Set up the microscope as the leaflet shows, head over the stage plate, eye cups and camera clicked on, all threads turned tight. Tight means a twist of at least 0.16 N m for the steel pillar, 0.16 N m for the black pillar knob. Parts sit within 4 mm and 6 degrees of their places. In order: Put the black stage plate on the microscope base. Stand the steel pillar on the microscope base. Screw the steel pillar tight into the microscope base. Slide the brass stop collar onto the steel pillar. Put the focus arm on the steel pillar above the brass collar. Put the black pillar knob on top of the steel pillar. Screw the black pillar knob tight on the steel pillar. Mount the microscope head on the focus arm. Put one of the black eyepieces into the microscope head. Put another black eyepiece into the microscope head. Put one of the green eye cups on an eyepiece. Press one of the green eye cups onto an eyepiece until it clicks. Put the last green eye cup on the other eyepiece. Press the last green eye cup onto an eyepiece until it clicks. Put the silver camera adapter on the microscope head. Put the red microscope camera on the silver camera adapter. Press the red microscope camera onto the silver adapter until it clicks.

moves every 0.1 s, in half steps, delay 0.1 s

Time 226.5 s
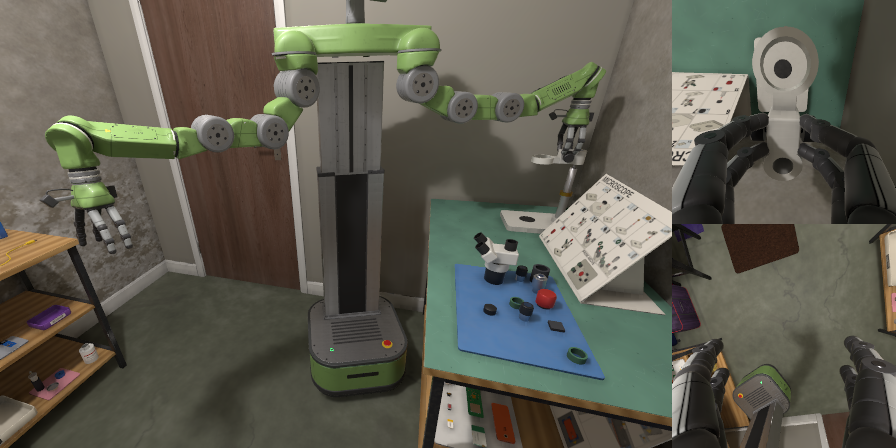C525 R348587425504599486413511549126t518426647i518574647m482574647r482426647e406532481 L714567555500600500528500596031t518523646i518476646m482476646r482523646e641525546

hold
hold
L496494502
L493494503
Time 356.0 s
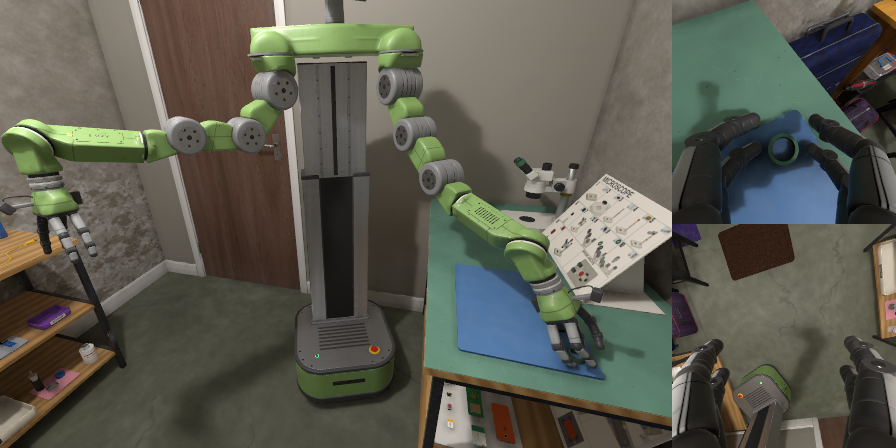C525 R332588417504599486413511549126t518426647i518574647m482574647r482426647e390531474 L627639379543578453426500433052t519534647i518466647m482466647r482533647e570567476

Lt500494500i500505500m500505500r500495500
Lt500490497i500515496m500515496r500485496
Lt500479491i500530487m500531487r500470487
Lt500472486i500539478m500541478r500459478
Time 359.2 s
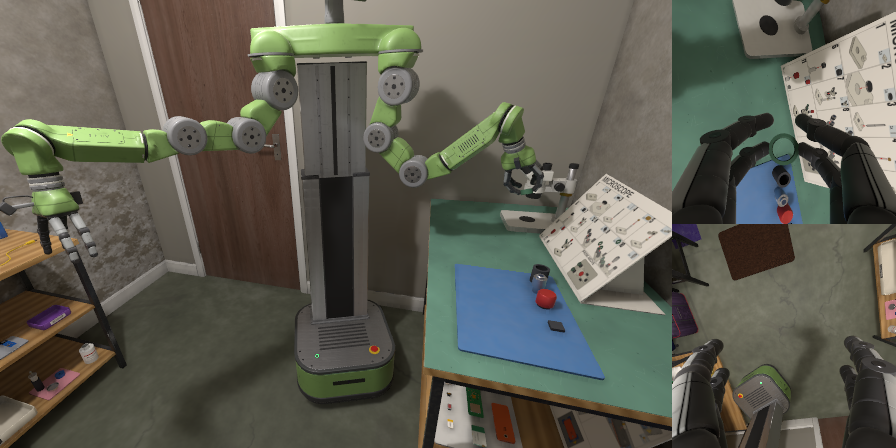C525 R332588417504599486413511549126t518426647i518574647m482574647r482426647e391531473 L649583503548586514582461457023t519519647i518481647m482478647r482522647e562574521

L528470629492440483500m500519493r500481493
L528472629492444483500m500520493
L530474630492448483500r500480493
L533474629495454482500m500521493
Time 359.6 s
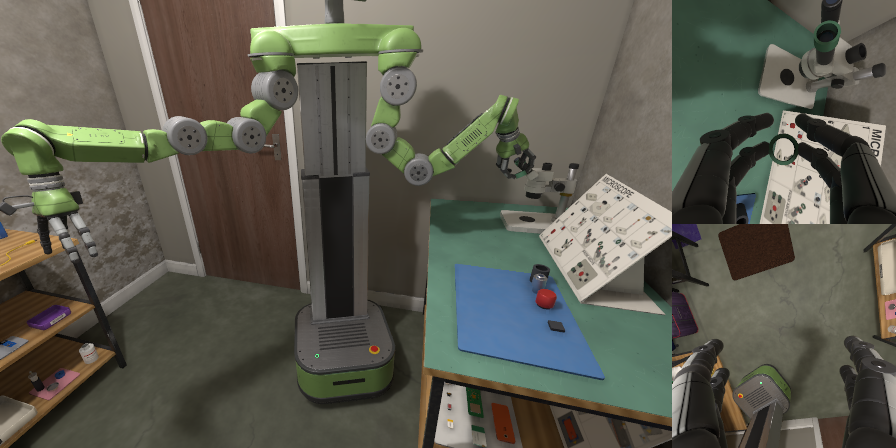C525 R332588417504599486413511549126t518426647i518574647m482574647r482426647e391531473 L654576529549583529587450497023t519519647i518481647m482478647r482522647e566573524

L534476630495460482500r500479493
L534480630496466485500m500522492
L535486629496472488500r500478492
L536492617497480491500m500523492
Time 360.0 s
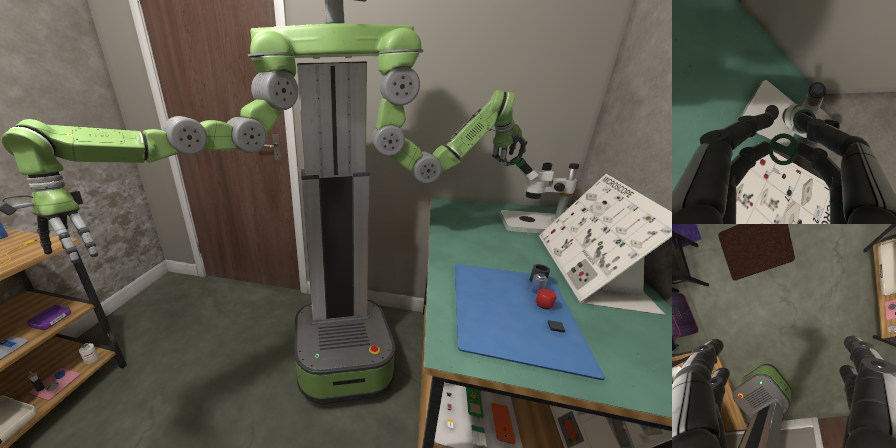C525 R333588417504599486413511549126t518426647i518574647m482574647r482426647e390531473 L660572552548579538579442521023t519519647i518481647m482478647r482522647e573573529

L535500601500488493500r500477492
L532512573501494496500
L529520546m500524491
L519516522501498498500r500476491
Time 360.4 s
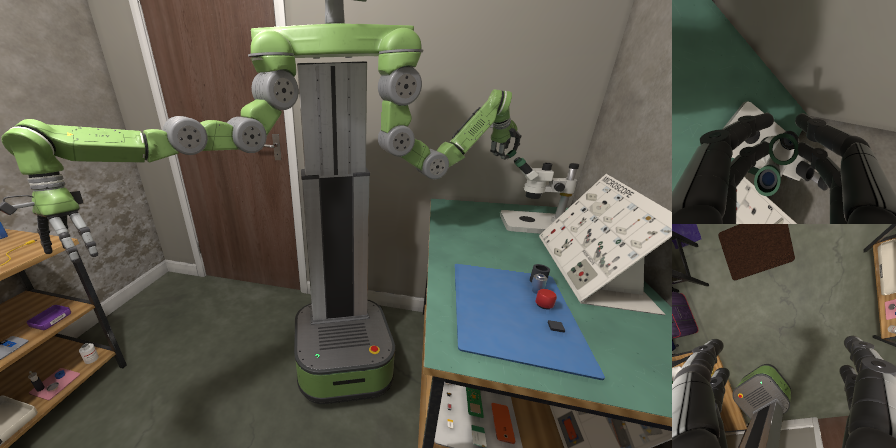C525 R333588417504599486413511549126t518426647i518574647m482574647r482426647e390531473 L668571575548577542572438531023t519519647i518481647m482478647r482522647e580572536

L508506510m500525491
Lm500525490r500475491
Lm500526490
Lr500474490
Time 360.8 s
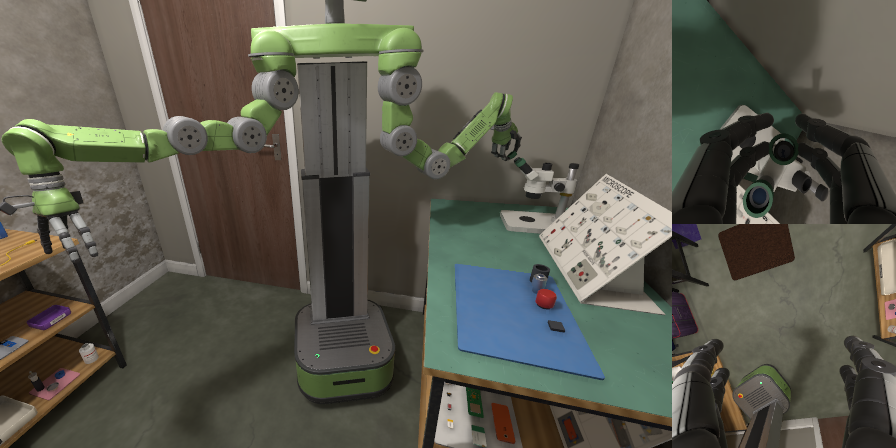C525 R333588417504599486413511549126t518426647i518574647m482574647r482426647e391531473 L670573578548577543571438532023t519519647i518481647m482478647r482522647e581572537

hold
L501502503m500527489
L501504503r500473489
Lm500528489
hold
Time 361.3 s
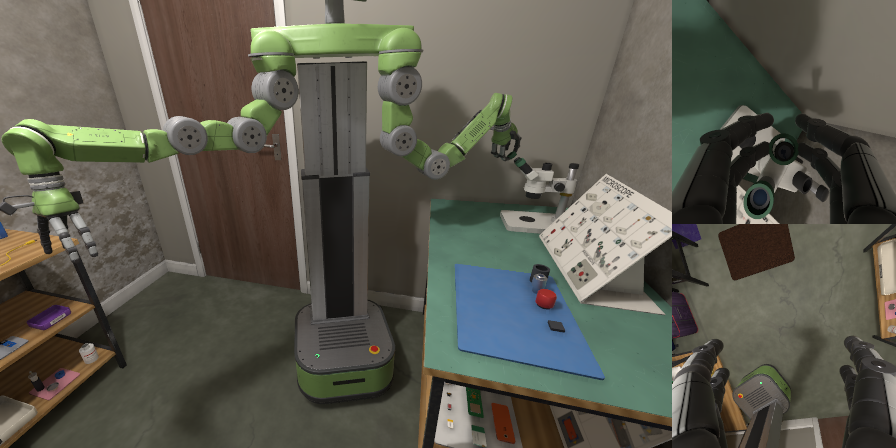C525 R333588417504599486413511549126t518426647i518574647m482574647r482426647e391531473 L670573578548576543571437532023t519519647i518481647m482478647r482522647e581572537

Lm500528488r500472488
Lm500529488
L506502499r500471488
L512506493503498499500
L515508493503496499500m500530487
L512508496r500470487
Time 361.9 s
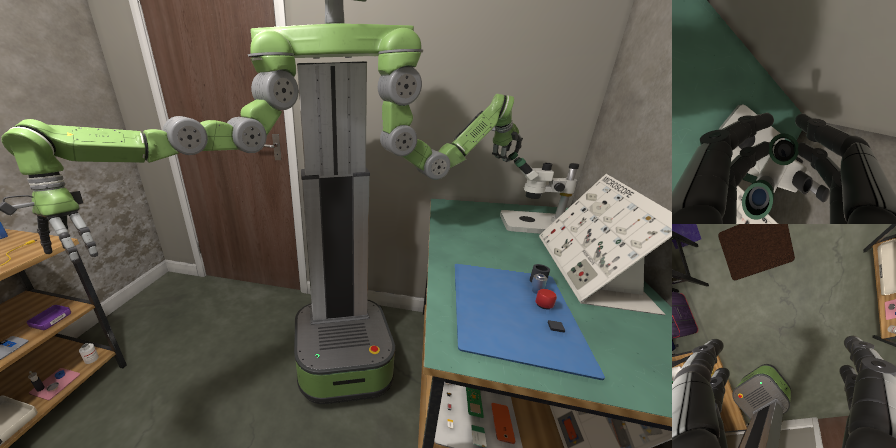C525 R333588417504599486413511549126t518426647i518574647m482574647r482426647e391531473 L671574577548576544571437532023t519519647i518481647m482478647r482522647e581573537

L510504500
L504504501m500531487r500469487
L504506501m500531486
L506508502r500469486
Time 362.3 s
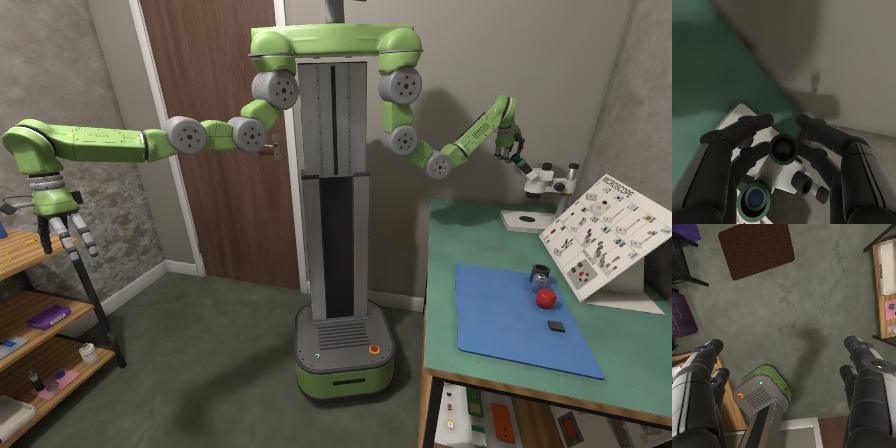C525 R333588417504599486413511549126t518426647i518574647m482574647r482426647e391531473 L673575577547576545571437532023t519519647i518481647m482478647r482522647e582573536

L509508501m500532486r500468486
L510508500
L508508498m500532485
L504506501m500533485r500468485
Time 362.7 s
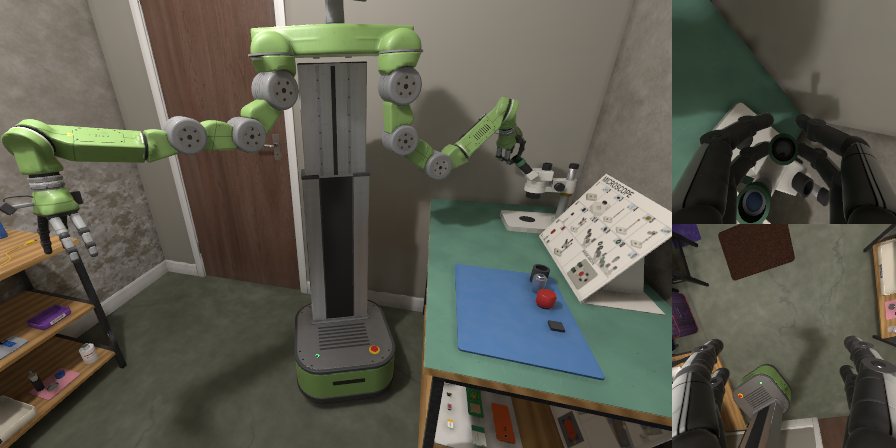C525 R333588417504599486413511549126t518426647i518574647m482574647r482426647e391531473 L674576576547576545570437532023t519519647i518481647m482478647r482522647e583573536

Lr500467485
Lm500533485
hold
Lt500512500i500488500m500489500r500511500
Lm500488500r500512500
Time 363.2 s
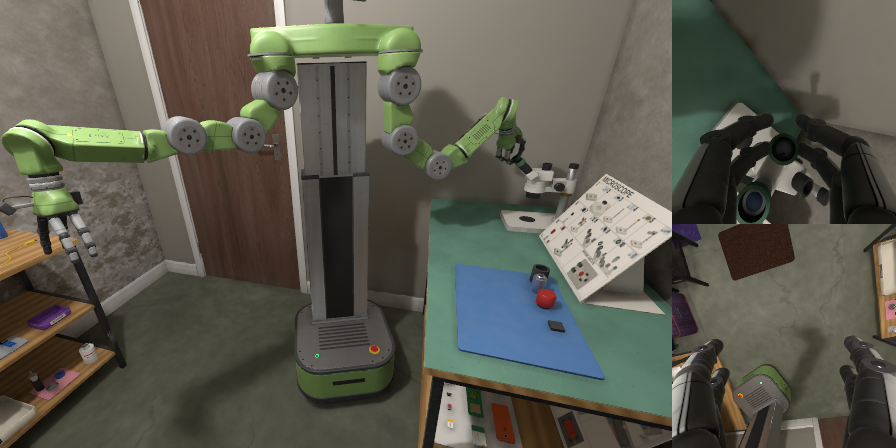C525 R332588417504599486413511549126t518426647i518574647m482574647r482426647e391531473 L674576576548576545570437532023t519520647i518480647m482478647r482522647e583573536

Lm500488500r500513500
Lm500491500r500509500
Lm500499500r500501500
Lm500502500r500498500
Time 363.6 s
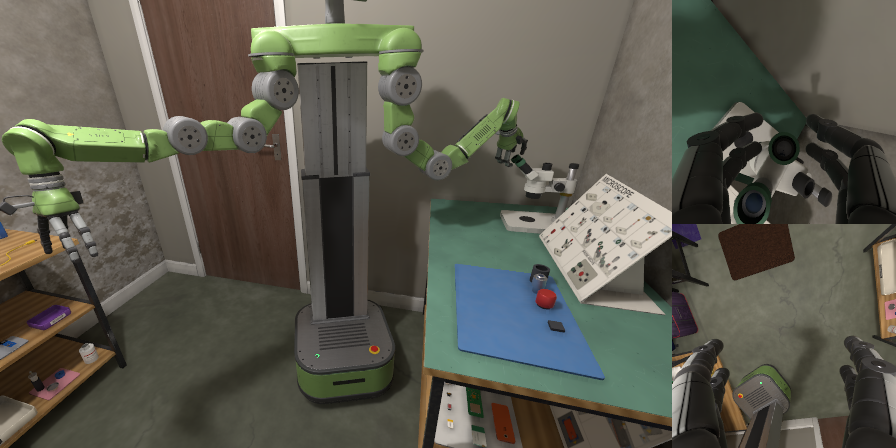C525 R333588417504599486413511549126t518426647i518574647m482574647r482426647e391531473 L675577576547576545571437532046t519531647i518469647m482466647r482534647e583573536

Lr500497500
Lm500502500
Lr500498500
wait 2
L495494504
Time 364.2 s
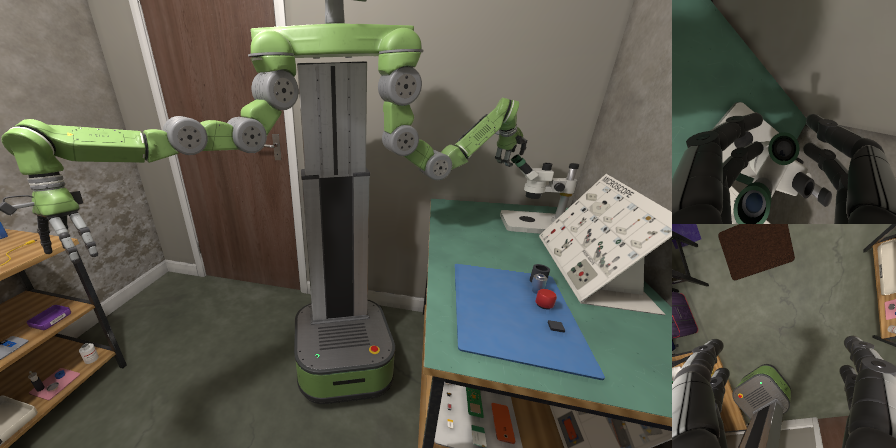C525 R333588417504599486413511549126t518426647i518574647m482574647r482426647e391531473 L674577576547576545571437532046t519531647i518469647m482468647r482531647e583573536

L487486505
L481480506
L480480508
L487486505
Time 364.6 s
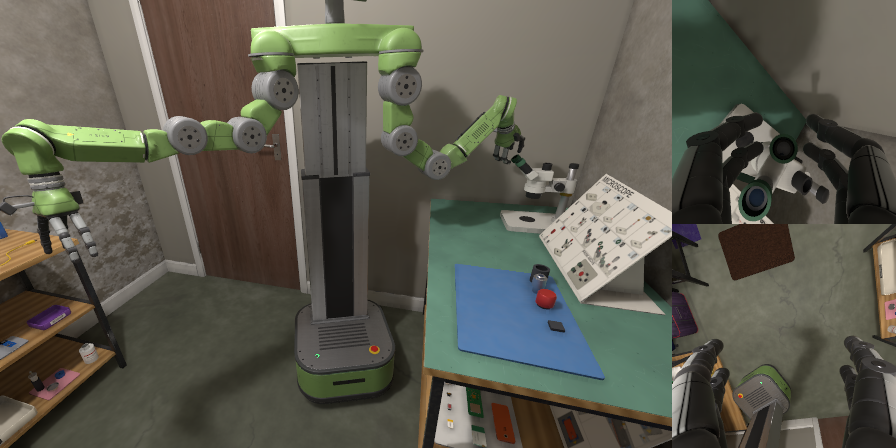C525 R333588417504599486413511549126t518426647i518574647m482574647r482426647e391531473 L672574577548576545571437532046t519531647i518469647m482468647r482531647e582573536

L495494504
hold
hold
Lt500485500i500512500m500513500r500487500
